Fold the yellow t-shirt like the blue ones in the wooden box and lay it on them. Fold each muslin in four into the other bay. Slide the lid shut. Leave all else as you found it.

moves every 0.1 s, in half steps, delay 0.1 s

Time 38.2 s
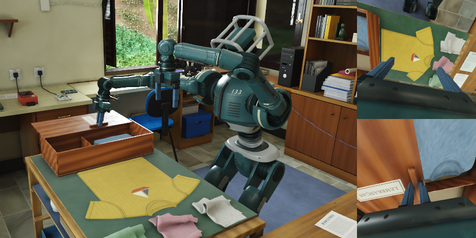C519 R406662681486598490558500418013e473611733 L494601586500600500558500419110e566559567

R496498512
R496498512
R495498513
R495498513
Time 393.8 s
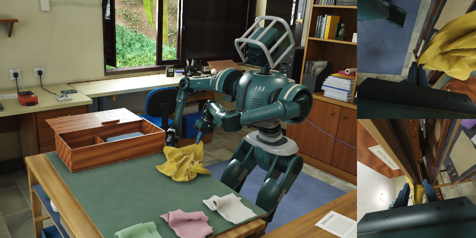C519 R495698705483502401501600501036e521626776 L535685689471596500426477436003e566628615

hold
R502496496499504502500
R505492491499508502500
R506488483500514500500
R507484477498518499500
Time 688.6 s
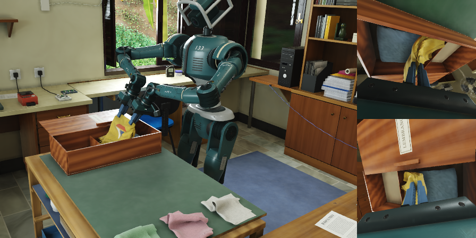C519 R434651684456590502571533563006e428581748 L451651659449585514432470434007e537598603

R523526516502502496500e502514501 L523526516502502496500
R523528516503502495500 L523526516502504496500
R521528515504502496500 L523528516503504495500
R521528515504502496500 L521528515503504495500
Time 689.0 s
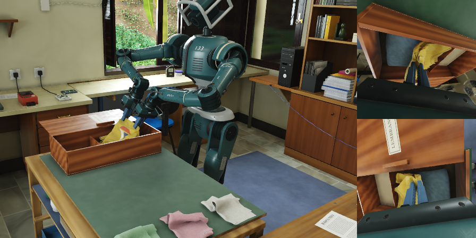C519 R439657687459591505573529562006e429585748 L456657663451586517429473435007e539601604

R521530515504504493500 L521530515504504496500e504508502
R521530515504504493500 L521530515505504494500
R521530515506504492500 L521528515506504492500
R521528515507504490500 L521530515505506489500
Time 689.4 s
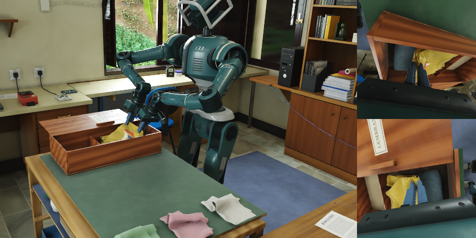C519 R443663690463592508575525562006e429588748 L460663666455587520427477435007e540602604

R521530515508504488500 L524532514506508488500
R521530515509504487500 L521530515508508488500
R521530513508504488500 L518528513509506491500
R517526511507504490500 L516526513507506490500
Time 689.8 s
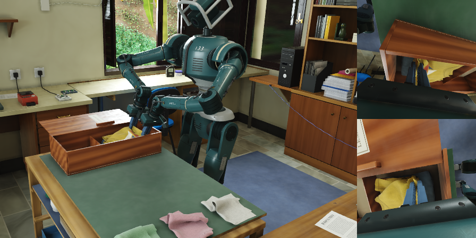C519 R448670694472595515578513561006e431593748 L465670669464589527422487438007e540605605

R513520509506504492500 L515520510505506491500
R508514506504504493500 L510514507504504493500
R504508504 L507510504
L505508503
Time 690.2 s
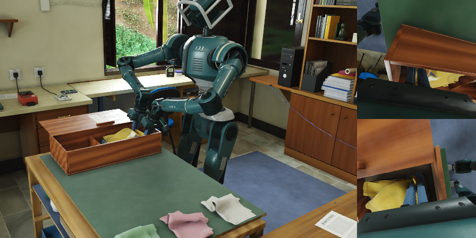C519 R450673695477595519580508559006e431595748 L467673671469590531420493440007e540606606

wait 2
R501504503
hold
R501500503 L502502501
R500498500 L502498501
L502498501
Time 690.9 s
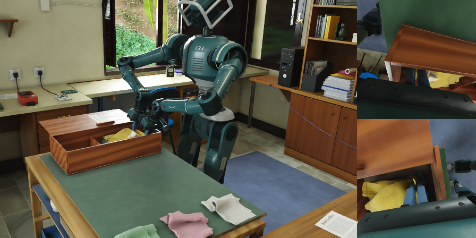C519 R450673695477595519580508559006e431595748 L467673671469590531420493440007e540606606

hold
hold
R501500503501500498516 L502502501501500498516
hold
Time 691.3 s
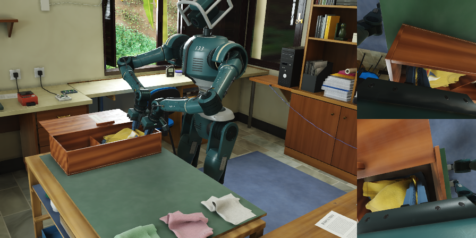C519 R450673695477595519580508559006e431594748 L467672671469590531420493440008e540605606

hold
hold
hold
hold
hold
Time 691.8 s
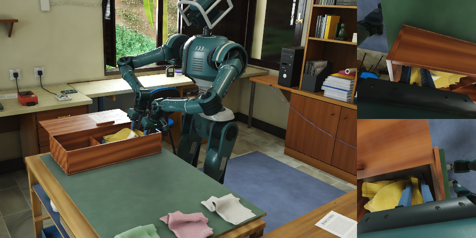C519 R450673695478596519581507559022e431594748 L468673671470590532420494440023e540605606

R498502499
hold
hold
hold
R500500500
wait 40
R501490498502498501500 L502490496
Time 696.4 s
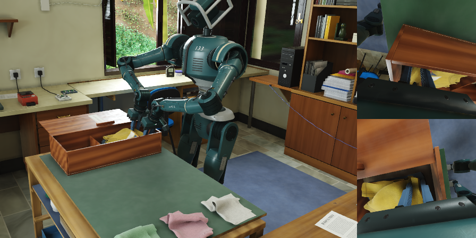C519 R450673695478596519581507559022e431594748 L468673671470590532420494440023e540605606

R503476495502498501503 L504478493501498503503
R502464492500500500503e495476493 L504466488
R500456491500500500503 L505456485
R496448489497500496500 L507446481
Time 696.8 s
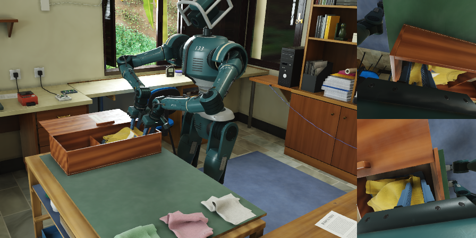C519 R450667694477595520580507560025e430590747 L468667669468589532421493440026e542602603

R496444487495502493504 L511442479499500497504
R489444486492502489500 L513440475497500496500
R485448486491500487506 L514444471496500498500e514456480
R480456486488500487500 L516450468497502496500e519458480
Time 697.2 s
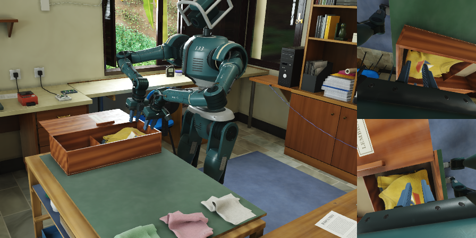C519 R449655691483597515581505559031e428585751 L471655664470590530420493440030e545594599

R477460484490500488504 L519456463496502496500
R471464483490500488500 L523462458496502494500
R465468480490502488503 L525466454499502493500
R461474480489502490500 L523470454500502491500
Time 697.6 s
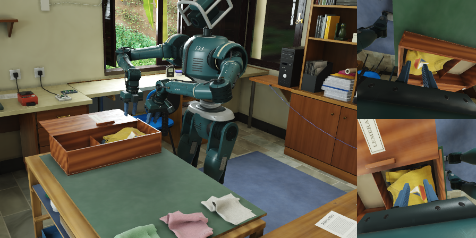C519 R443647688492599508581502558038e427582755 L475645655473592528419495441030e552588595

R461480480489500490500 L523476455498502490500
R467486486491500491500 L518484464499502493500
R476492490494500495500 L514490473501502494500
R489496495 L507496486
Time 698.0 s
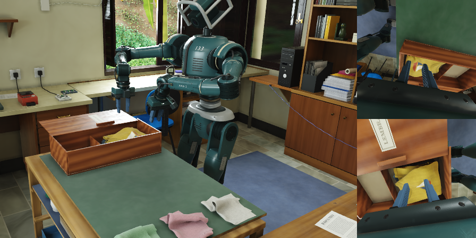C519 R436643684499600502582500558038e427581757 L479641647478593528419498442030e556585594

R496498498 L503498495
hold
hold
R499502497500504500500
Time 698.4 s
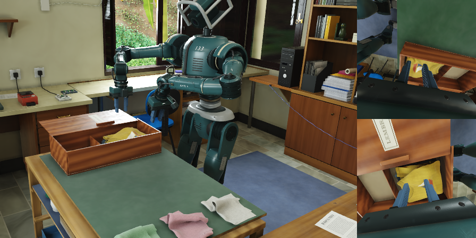C519 R435643684500600500582500558038e427581758 L480640645480594529418500442030e557584593

R496504494500510500500
R494506490500516500500
R493508487500522500500
R494510486500526500500
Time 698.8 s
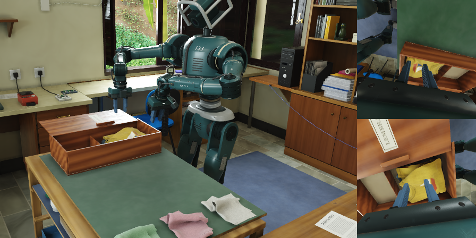C519 R434644682500600501588500548038e427582756 L480640646480594529418500442030e557584593

R492510485498528499500e501498489
R491512487498530499500e502502487
R489512486500530500500e503506486
R491514487500528500500
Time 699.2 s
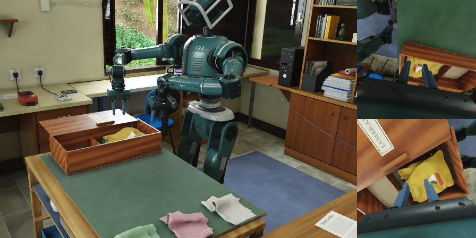C519 R432647679500600500596500528038e428583753 L480640646480594529418500442030e557584593

R491514487500528500500
R493514487500530500500
R493514487498530499500
R492514489498528499500
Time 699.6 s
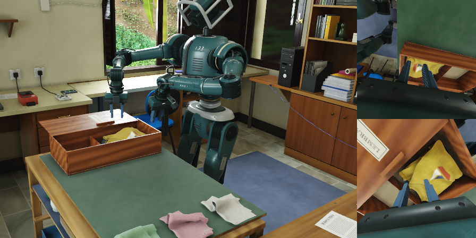C519 R430649676500600500600500509038e428584751 L480640646480594529418500442030e557584593

R494514490500528500500
R494516490500530500500
R494516490500532500500
R494516490500534500500
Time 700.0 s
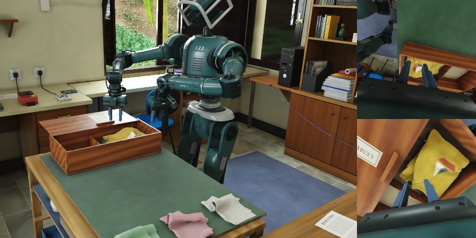C519 R429653674500600500599500487038e429587748 L480640646480594529418500442030e557584593

R494516490500534500500
R496518491500534500500
R495518493499536502500e503504490
R495520493497534501500
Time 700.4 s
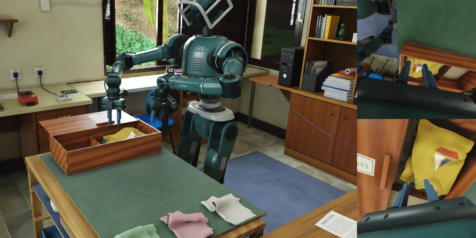C519 R428657672500600501591500458038e430589745 L480640646480594529418500442030e557584593

R493520492498532499500
R495522493500530500500
R496522494500528500500
R496524494500522500500
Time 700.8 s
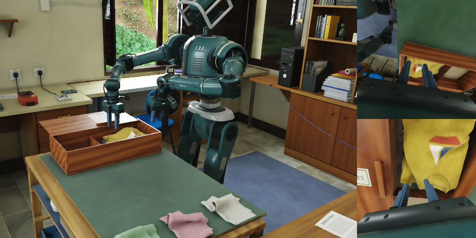C519 R426662670500600500579500439038e431592744 L480640646480594529418500442030e557584593

R496528494500518500500
R498532495500512500500
R497536496500508500500
R497538496
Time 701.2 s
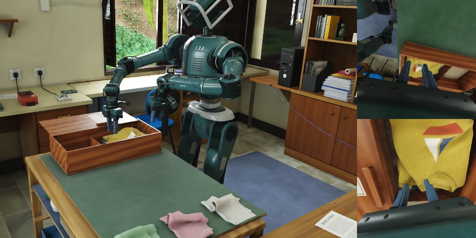C519 R426668669500600501572500431038e433595741 L480640646480594529418500442030e557584593

R498538499500504500500
R498530499
R498524499
hold
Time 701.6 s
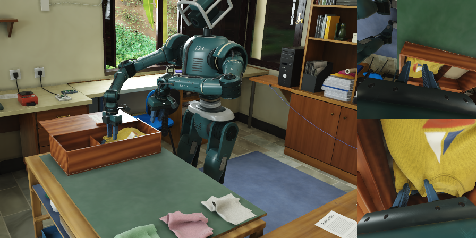C519 R425675669500600501571500429038e435599740 L480640646480594529418500442030e557584593

R500504500
hold
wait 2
R499500502500500500492
R499500502500500500490
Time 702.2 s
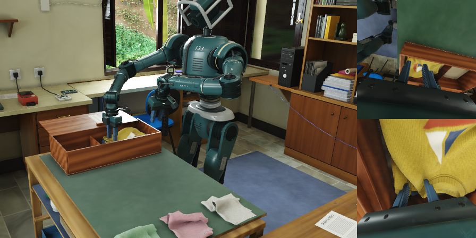C519 R426675669500600500571500430037e435599740 L480640646480594529418500442030e557584593

R497500501500500500490
R497500501500500500490
R496500503500500500492
R498500504499500502491
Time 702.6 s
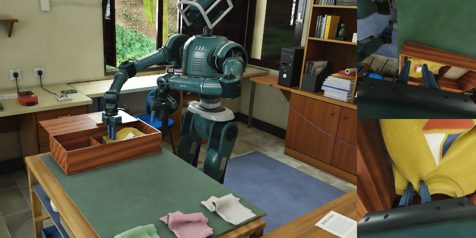C519 R425675669500600500571500430015e435599740 L480640646480594529418500442030e557584593

R499502502
R497502501500500500495
R496500503500500500495
hold
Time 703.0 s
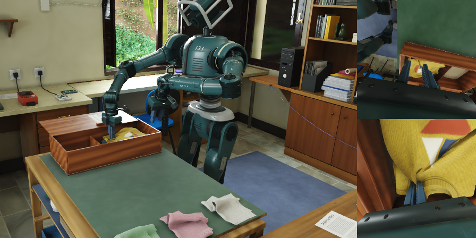C519 R425675670500600500571500430003e435599741 L480640645480594529418500442030e557584593

R499500502500500500500
hold
R500502500500500500490
hold
hold
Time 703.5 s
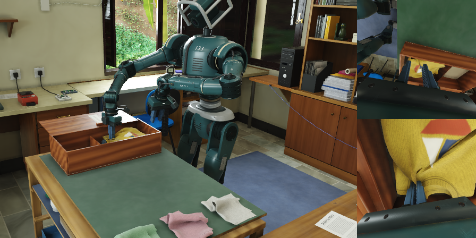C519 R425676670500600500571500429003e434599741 L480640646480594529418500442030e557584593

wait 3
R497494501500502500500
R497488501502504501500
R496482503504506502500e495484497
R496480504504506504500
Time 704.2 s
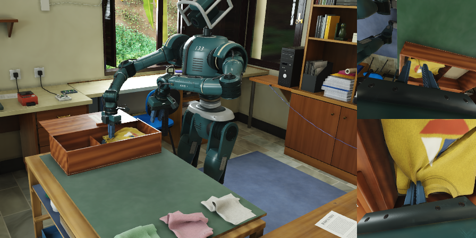C519 R424673670499600501569501428003e434598741 L480640646480594529418500442030e557584593

R489484508508510506500
R487490513510512507500
R482494518511512510500
R483500521511512510500
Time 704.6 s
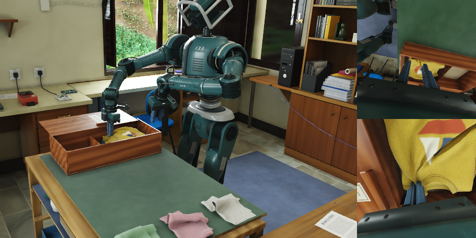C519 R421671673494600508563510423003e433595740 L480640646480594529418500442030e557584593

R487506518510510507500
R492512512506508505500
R495514506505504503500
R496514504504502502500
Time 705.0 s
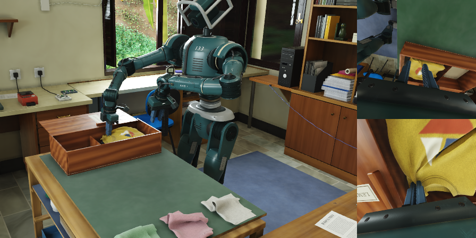C519 R419673675490599513558516420003e434596739 L480640646480594529418500442030e557584593

R499508502502502501500
hold
R500500500
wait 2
R502500501
R505500498
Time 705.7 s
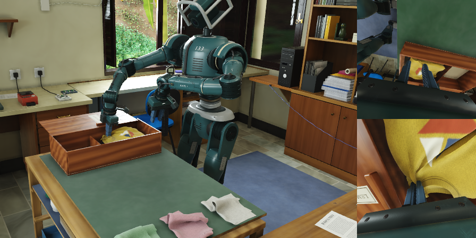C519 R419674676490598515557517420003e434596738 L480640646480594529418500442030e557584593

R508500497
R508500497
R507500499
R507502499
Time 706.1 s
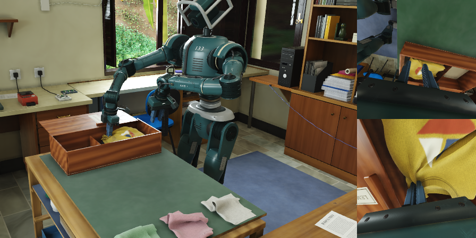C519 R421674675490598515557518420003e434597738 L480640646480594529418500442030e557584593

R504502500
hold
hold
hold
R500500500499500502513
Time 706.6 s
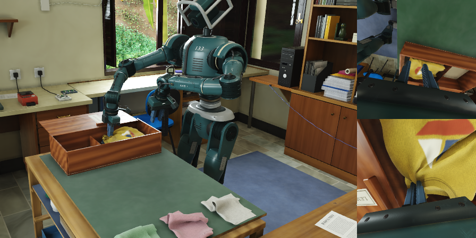C519 R421674675490598515557518420003e434597738 L480640646480594529418500442030e557584593

hold
hold
hold
hold
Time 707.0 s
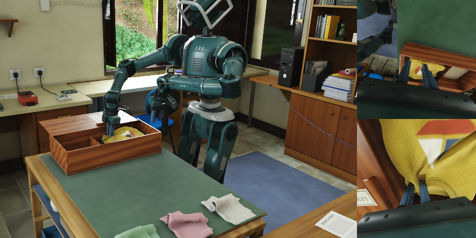C519 R421674675489598514557518420016e434597739 L480640646480594529418500442030e557584593

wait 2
R505496494499502497505
R510488489499502497509
R510474489497500496500
R509460491496500496503
R507452490493500496500e489474512
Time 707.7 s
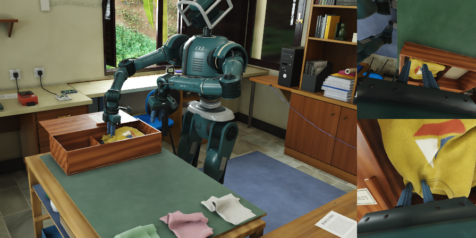C519 R423670673492599513557515419028e434595739 L480640645480594529418500442030e557584593

R507450486489500495500
R507446481485500495500
R507448481485500495500
R505448480486500497500
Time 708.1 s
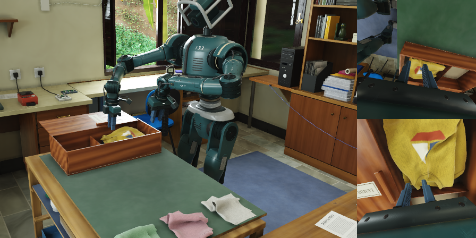C519 R425659670495600504557506418028e431590742 L480640645480594529418500442030e557584593

R504448479489500499503
R506448479494500499500
R506448479496500500500
R505448480496500503500
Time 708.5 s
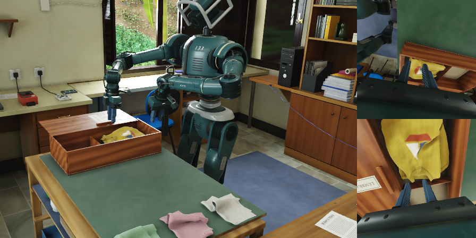C519 R425649666496600497557500418031e431587742 L480640646480594529418500442030e557584593

R505450482e499472484
R505452482499500502500e500470482
R504458484499500502500
R502468487
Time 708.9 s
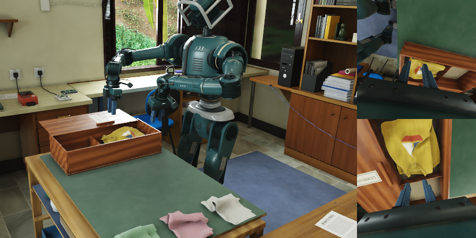C519 R427637662494600495557500418031e430581739 L480640646480594529418500442030e557584593

R502478492
R500488496
hold
hold
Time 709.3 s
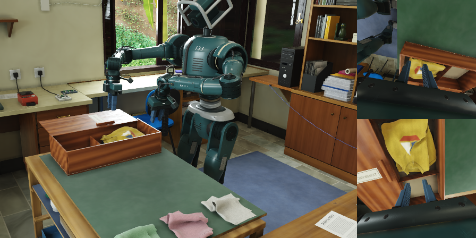C519 R427633660494600495557499418031e431579738 L480640646480594529418500442030e557584593

hold
R504508496
R509518491
R512528486
R515536483500498500503
